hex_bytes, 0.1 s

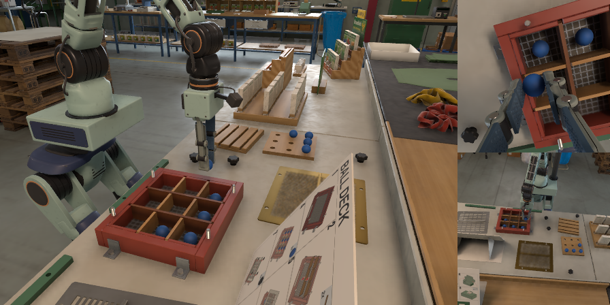R -53 376 688, 0 100 0, -32 0 -95, 28. Base. Camera 500, 0 46 89, 100 0 0

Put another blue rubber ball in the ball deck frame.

78393A815800800800D60800800800
